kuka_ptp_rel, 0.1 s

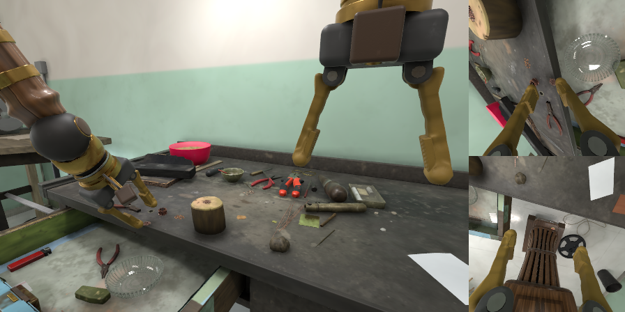R joints 110 5 80 87 110 83 -100, 427 50 199, 0 0 -100, 0 -100 0, 100. L joints 137 47 -8 114 -2 16 -136, 468 436 34, 57 -1 -82, -82 1 -57, 32. Torso joints 285. Camera 168 46 260, 84 48 -24, 49 -87 -1

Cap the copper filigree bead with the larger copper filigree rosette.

L: PTP_REL {A1 -1.55, A2 3.28, A3 1.45, A4 0.33, A5 -2.69, A6 3.07, A7 -0.74}
L: GRIP(12.4)
